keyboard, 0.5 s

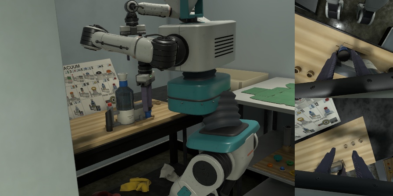R -80 222 1691, 0 100 0, 98 0 19, 52. L -23 433 1473, 0 100 0, -32 0 -95, 45. Base. Camera 512, -1 25 97, 100 6 0

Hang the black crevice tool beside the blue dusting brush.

L> a17 r106 s15 q2 j1
